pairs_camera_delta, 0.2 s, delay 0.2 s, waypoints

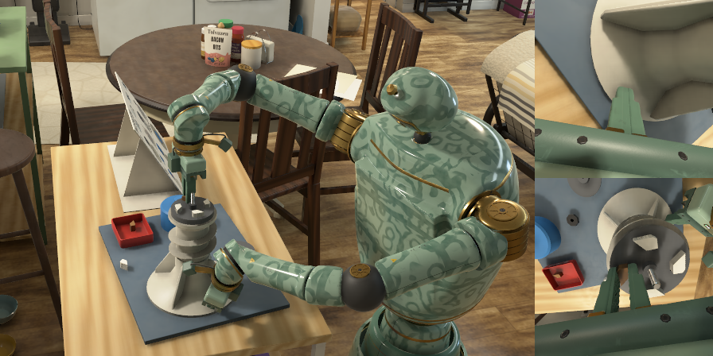R -183 41 1619, -6 86 51, 40 49 -78, 13. L -129 294 1635, -28 57 77, 32 -70 63, 0. Base. Camera 1126, 5 -86 -51

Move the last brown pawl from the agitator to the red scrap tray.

R: position x=-1 y=-27 z=-13 grip=-5 | L: rotation rx=+0.0 ry=-0.1 rz=-0.1 | base forward=+0 left=+0 turn_left=+0.0
